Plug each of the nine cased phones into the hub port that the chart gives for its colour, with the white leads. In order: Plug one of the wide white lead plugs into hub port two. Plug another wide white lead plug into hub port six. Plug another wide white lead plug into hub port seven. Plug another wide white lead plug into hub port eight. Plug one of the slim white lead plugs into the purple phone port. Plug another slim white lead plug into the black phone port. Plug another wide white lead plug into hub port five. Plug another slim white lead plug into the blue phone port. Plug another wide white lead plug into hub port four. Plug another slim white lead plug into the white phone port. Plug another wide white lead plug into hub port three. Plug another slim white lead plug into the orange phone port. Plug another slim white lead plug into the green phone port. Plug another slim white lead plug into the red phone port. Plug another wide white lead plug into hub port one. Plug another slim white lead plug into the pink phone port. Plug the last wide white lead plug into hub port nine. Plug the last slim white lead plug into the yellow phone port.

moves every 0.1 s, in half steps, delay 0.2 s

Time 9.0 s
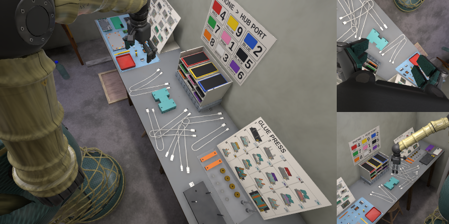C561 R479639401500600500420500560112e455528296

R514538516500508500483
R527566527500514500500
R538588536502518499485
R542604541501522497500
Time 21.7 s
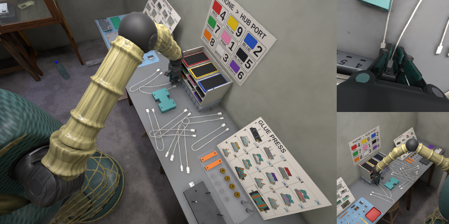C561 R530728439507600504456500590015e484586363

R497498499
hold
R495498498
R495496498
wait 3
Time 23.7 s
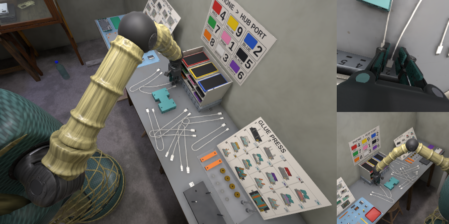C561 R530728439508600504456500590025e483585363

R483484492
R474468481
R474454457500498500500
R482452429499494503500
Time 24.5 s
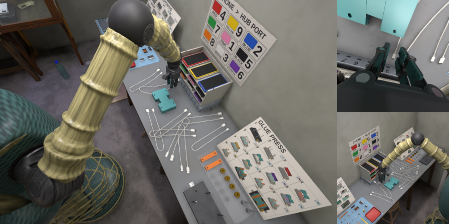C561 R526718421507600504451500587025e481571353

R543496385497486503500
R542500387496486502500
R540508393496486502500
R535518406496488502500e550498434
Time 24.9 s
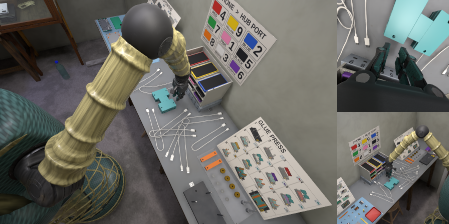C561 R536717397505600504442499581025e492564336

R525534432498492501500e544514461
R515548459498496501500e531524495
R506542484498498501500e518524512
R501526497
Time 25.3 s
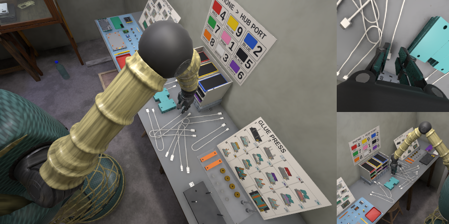C561 R542723379503600503435500576025e502564323

R498512501
hold
hold
hold
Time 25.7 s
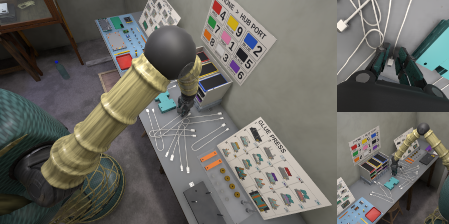C561 R543728378503600503435500576025e505568325

hold
hold
R501500502
hold
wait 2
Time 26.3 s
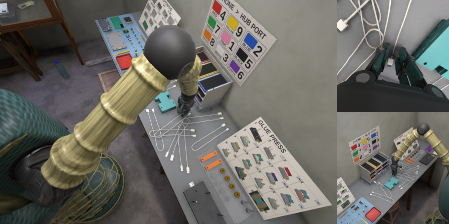C561 R543728378503600503435500576025e505568325

R501500502500498500500
R502504505500494500500
R502508505500494500500
R501508502
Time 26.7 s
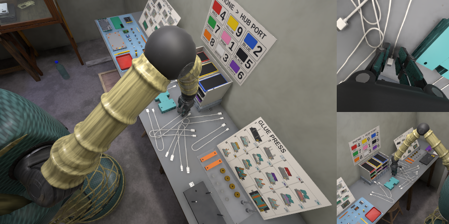C561 R543728378503600503435500576025e506568325

R500508500
R500508500
R500508500
R500508500
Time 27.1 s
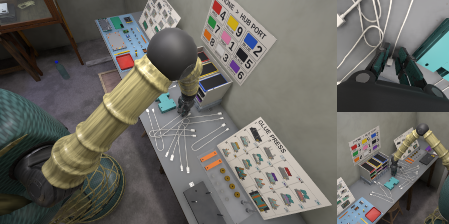C561 R544730379503600503433500574025e507569326

R500508500
R498508501
R498506501
R497506499500500500475
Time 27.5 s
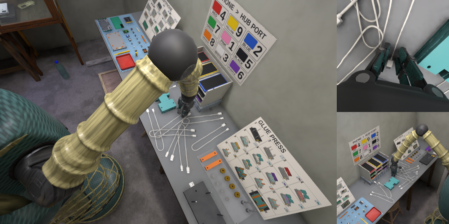C561 R544732379503600503433500574025e507571327

hold
hold
R502504499
hold
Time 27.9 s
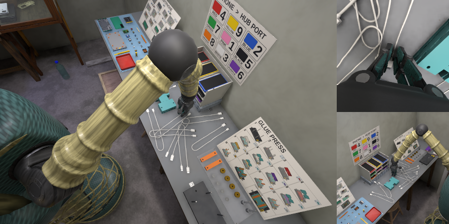C561 R543732379503600503433500574015e508571327

hold
R500502500
R500484500
R498464501
R496448506502502499500
R491446515501506497500
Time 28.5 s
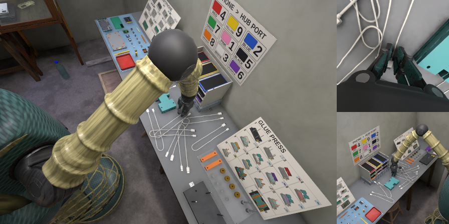C561 R544731379503600503433500574015e507570326

R487456530501510497500
R482468543501514497500
R480480548501518497500
R479490546501518497500
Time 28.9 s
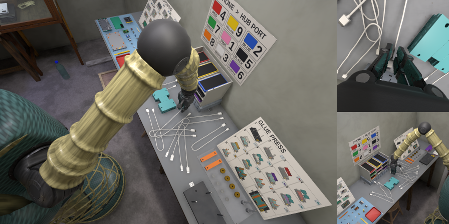C561 R542721382504600504436500577015e501564325

R477498552503520497500
R477504556503520497500
R484512548503516497500
R495520537504512498500
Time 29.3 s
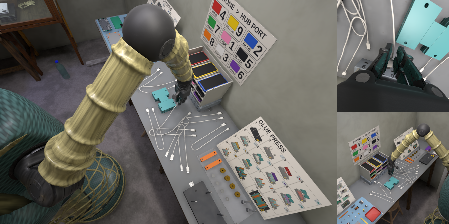C561 R538718393507600504447500585015e492563334

R517534528502508499500
R535544524
R532540519
R520526511
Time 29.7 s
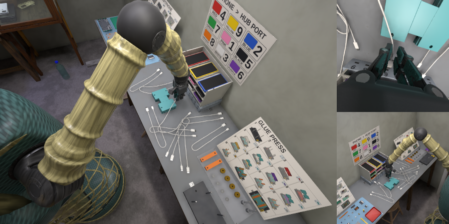C561 R537722401509600504456500590015e489568343

R509508505
hold
R500500500
hold
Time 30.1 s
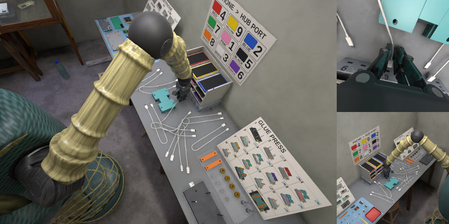C561 R542729404509600504456500590015e494574346

hold
hold
hold
R503498501
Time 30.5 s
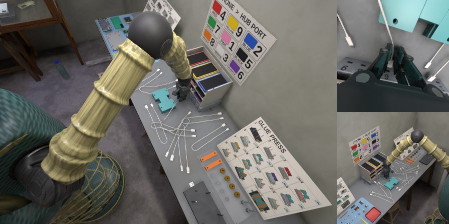C561 R542729404509600504456500590015e494574346

R506498504
hold
hold
R503498503
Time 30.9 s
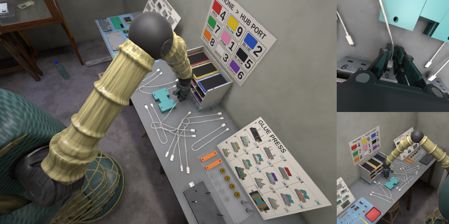C561 R543729405509600504456500590015e494574346

R506498504
R506500504
R506500504
R506498504
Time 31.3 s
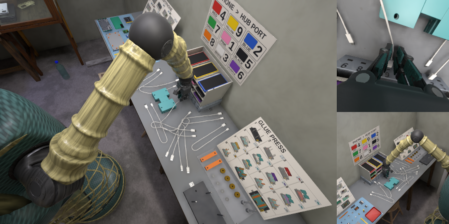C561 R544728405509600504456500590015e494575346

R508498503
R511498504
R511498506
R511498506
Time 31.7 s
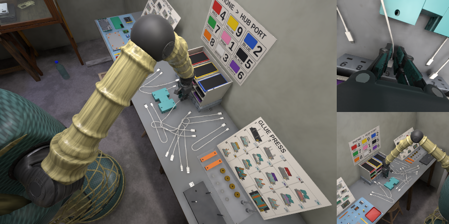C561 R545728406508600504456500590015e495575346

R512498508
hold
hold
R505500502
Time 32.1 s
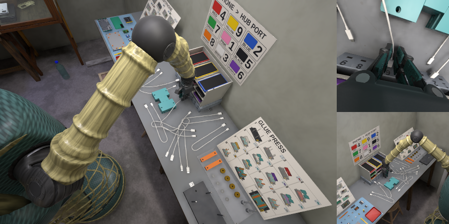C561 R546728406508600504456500590015e496576346

hold
hold
R500498500
R497498499
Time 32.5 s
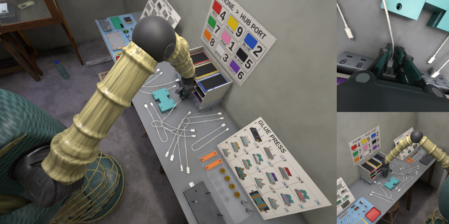C561 R546728407508600504456500590015e496576346

R495498498
hold
hold
R497498499
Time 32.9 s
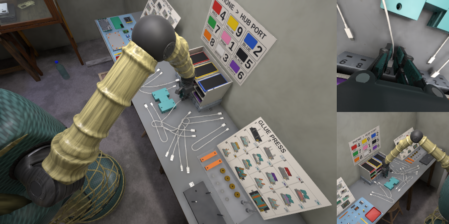C561 R546728407509599505456500590015e496576346

hold
hold
hold
R500498500
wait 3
R498500501500500500510
hold
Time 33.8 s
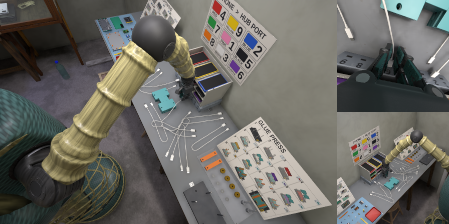C561 R546728407509600504456500590015e496576346

hold
hold
R497496497
R485482491
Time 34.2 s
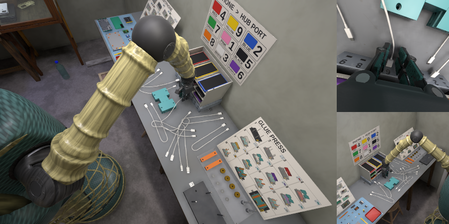C561 R546728407508600504456500590025e496576346

R468466486500496500500
R440452474500478500500
R419452466500460500500
R415468461499442503500
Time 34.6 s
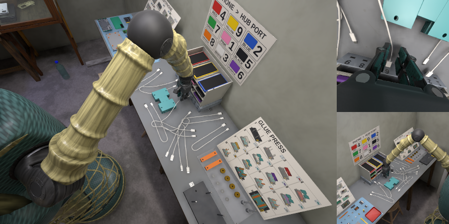C561 R541724404509600505453500588025e493572344

R419486464497430503500
R422498467497426503500
R421500469496424502500
R420498467496424502500
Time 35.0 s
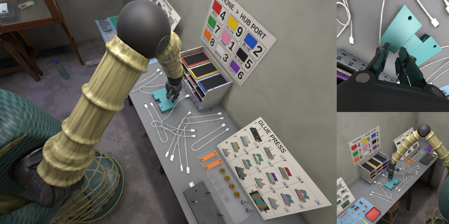C561 R524718396505600507419500559025e491561333

R420498467496424502500
R422500467496424502500e523494462
R423500468496426502500
R427502469496430502500
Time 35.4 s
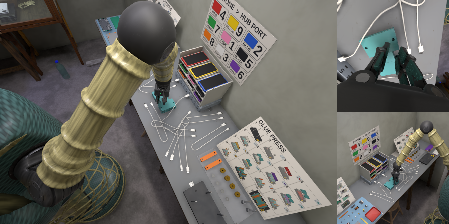C561 R506718389501600506400501505025e493557325

R433512472496438502500
R450536480498452501500
R468552488498470501500
R486546493498486501500
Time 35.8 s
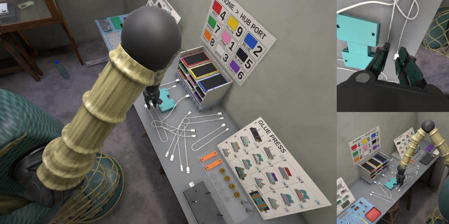C561 R491719383498600504410500457025e495557321

R495528498
R499512498
R500504500
hold
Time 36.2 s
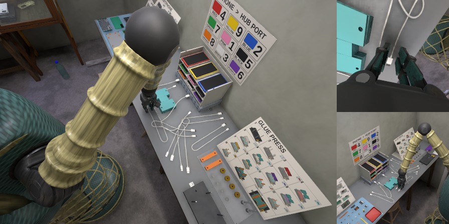C561 R489728381498600503414500448025e495561328

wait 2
R500500500
R499504503
R498508505500502500500
R498510505
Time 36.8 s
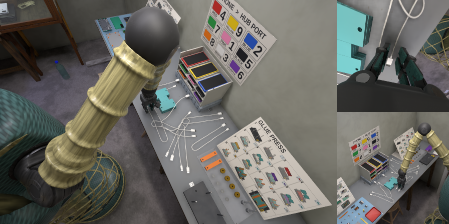C561 R489728382498600503414500448025e495562329

R500510500
R499510498
R500510500
R500510500
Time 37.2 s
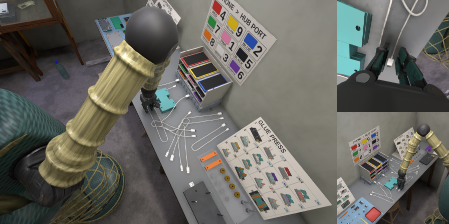C561 R489730382498600503414500449025e495563331

R500510500
R499508498
R499508498500500500490
R499508498501500502490
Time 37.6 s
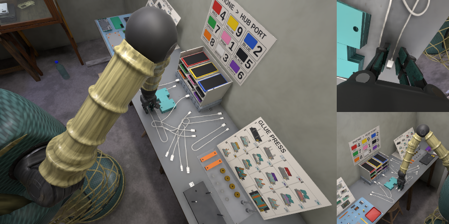C561 R489732382498600503414500449025e495564333

R499508498503500501490
R500508500502500499492
R500508500500500500492
R500508500501500502492
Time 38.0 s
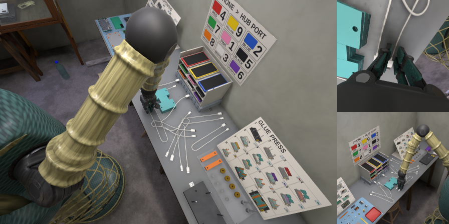C561 R488732382498600504414500449016e495564333

hold
hold
R500486500500500500500
R504462500500504500500
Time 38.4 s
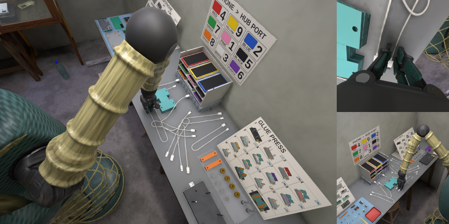C561 R488732382498600504414500449015e495564333

R519438503500518500500
R536428508503536501500
R558450514503556501500
R574480515501570502500e501494488
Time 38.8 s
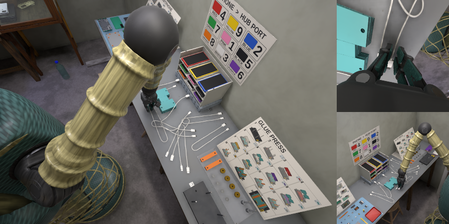C561 R490725382498600504411500454015e495560326

R582496517500576500500e498502510
R582500517501578497500e489504520
R580498517503578497500e484504529
R580498517503578497500e481506532
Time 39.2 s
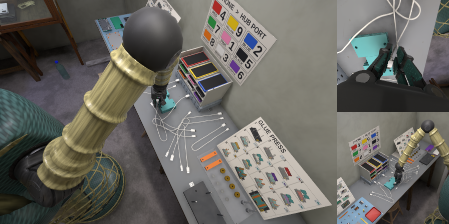C561 R505718386499600506400499501015e496557321

R582500517503578497500e481508537
R579502516501576497500e481514541
R570500515501568497500e483514540
R558502514501556497500e486514537
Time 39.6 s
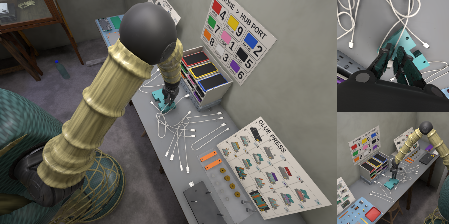C561 R523718389504600506418500557015e493559327

R546508510501540497500
R537516510501528497500
R539530514501516497500
R543544518500508500500
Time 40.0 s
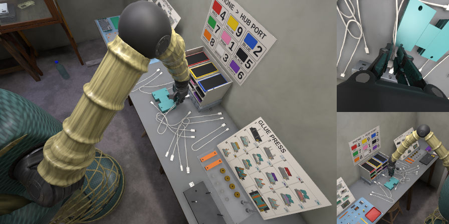C561 R536719392507600504449500586015e491563335

R536540517
R525526511
R511510504
R501502502
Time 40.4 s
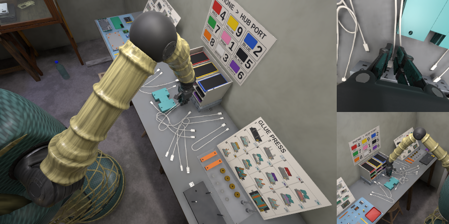C561 R545727396507600503456500590015e496571340

R498500501
hold
hold
hold
